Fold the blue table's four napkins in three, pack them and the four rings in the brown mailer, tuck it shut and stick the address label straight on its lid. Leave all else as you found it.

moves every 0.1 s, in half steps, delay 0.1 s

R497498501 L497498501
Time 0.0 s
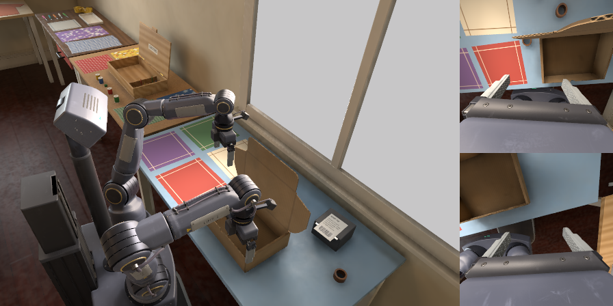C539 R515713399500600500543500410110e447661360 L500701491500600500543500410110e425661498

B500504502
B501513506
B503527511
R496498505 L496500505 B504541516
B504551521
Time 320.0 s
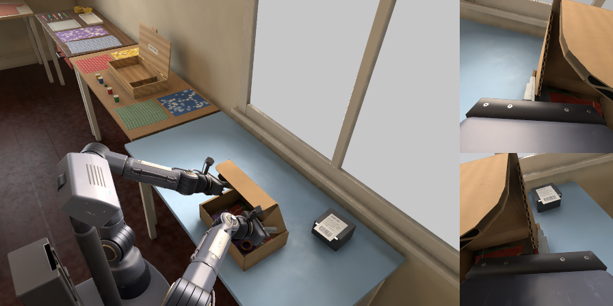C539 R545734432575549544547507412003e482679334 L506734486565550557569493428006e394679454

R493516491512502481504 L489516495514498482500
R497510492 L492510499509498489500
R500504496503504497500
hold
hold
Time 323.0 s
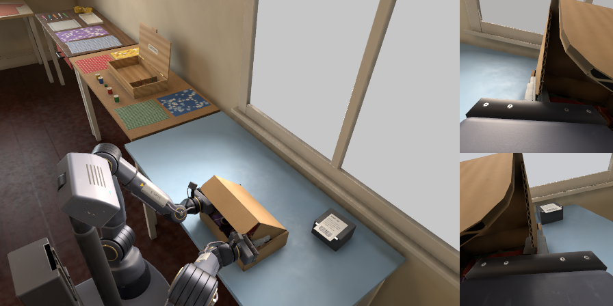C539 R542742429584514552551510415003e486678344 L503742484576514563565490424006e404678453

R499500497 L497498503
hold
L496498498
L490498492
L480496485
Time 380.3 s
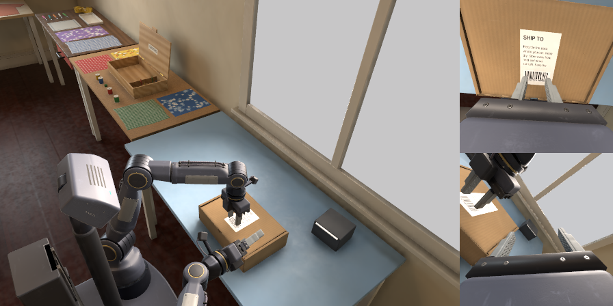C539 R526714408572511569542414470090e477702290 L512743448501600501559500420036e434682444

L495472507501500498500
L496470509
L495468511502502496500
L495470511
L494470510502500496500
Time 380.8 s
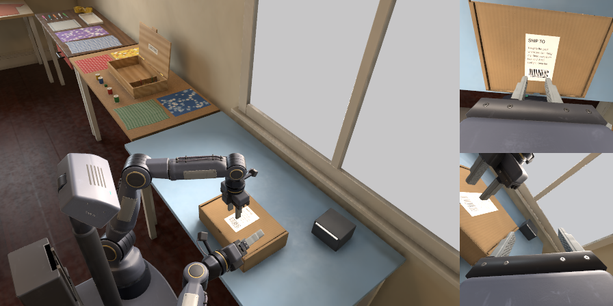C539 R526714408572511569542414470090e477702290 L512736450503600502559500419036e433681444

L494472510503500497500
L495474511
L495478511501500498500
L495480511502500496500
L495484507
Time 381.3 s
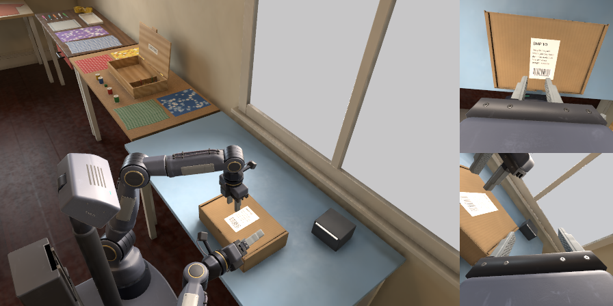C539 R526714408572511569542414470090e477702290 L511729453505600503559500419036e431681445

L496486505
hold
hold
hold
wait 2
L489494506501502498540
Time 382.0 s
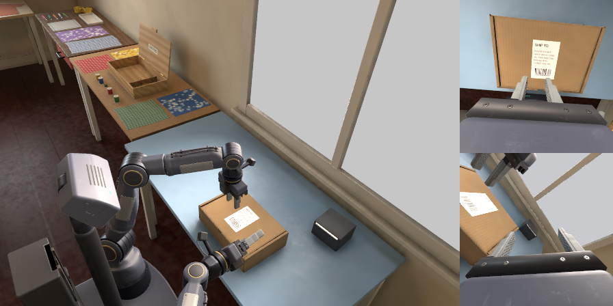C539 R526714408572511569542414470090e477702290 L511727454506600504559500419036e430680445

L479490513503502499540
L469486522503502497540
L464484524503502497540
L457480530504504495540
L455478531504504495540
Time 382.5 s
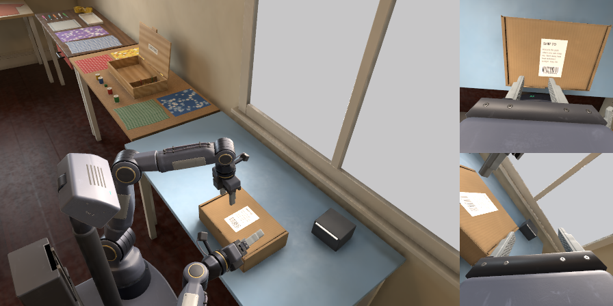C539 R526714408572511569542414470090e477702290 L505724458508600506557501418057e424679446

L451476534504504495536
L451478534504504495500
L451478534504504495500
L450476536504504495500
L454478533504504495500
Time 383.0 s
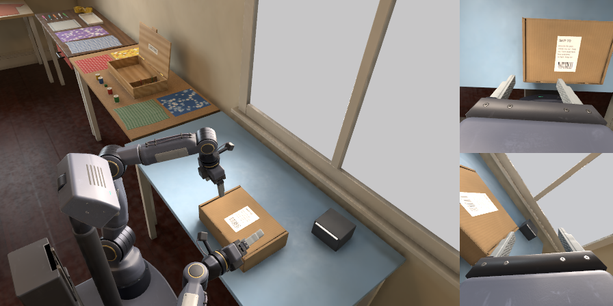C539 R526714408572511569542414470090e477702290 L491718468513599510554501416101e408677451

R498498499 L455480531504504495500
L461482527
L466484525503502497500
L473488519
L479490513
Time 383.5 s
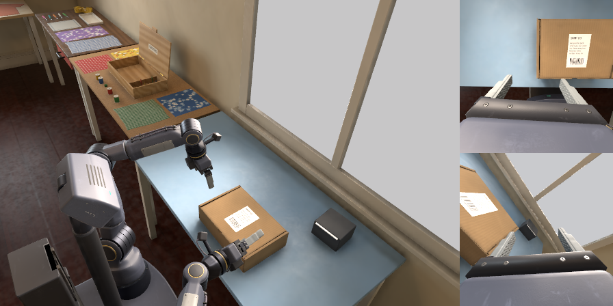C539 R526714408572511569542414470090e477702290 L483714474516598512552502414101e400678453

L489494506
hold
hold
hold
hold
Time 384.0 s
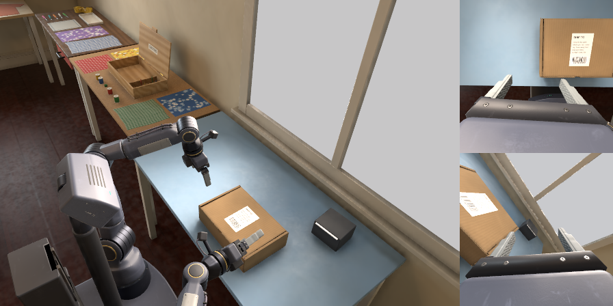C539 R526714408572511569542414470090e477702290 L481713475516598512552502414101e398678453

hold
hold
hold
hold
hold
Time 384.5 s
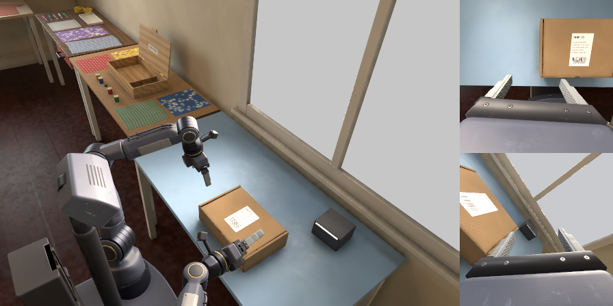C539 R526714408572511569542414470090e477702290 L481713475516598512552502414101e398678453

done
